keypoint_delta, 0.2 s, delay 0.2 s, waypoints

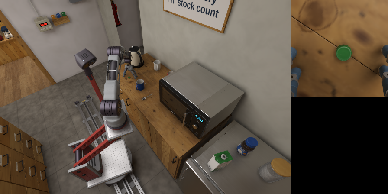R -274 1079 1269, -4 99 -13, -94 1 33, 126, tips 18 -74 147, 18 73 146, -18 74 147, -18 -74 147. Base. Camera 1978, -7 75 65, 100 9 0

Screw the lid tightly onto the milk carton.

R496499498480502516527502500t500516500i500484500m500483500r500516500 B500499500
